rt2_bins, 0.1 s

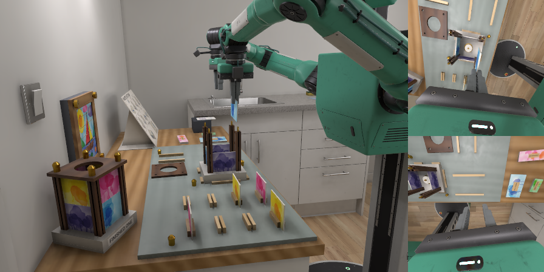R 468 -403 1111, 0 1 -100, 18 -98 -1, 31. L 465 -104 1091, 0 -7 -100, -100 -1 0, 2. Base. Camera 688 881 1225, -11 -96 -25, -99 12 -3

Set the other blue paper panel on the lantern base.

0 128 128 128 128 128 128 182 127 123 127 128 128 128 255 128 128 128
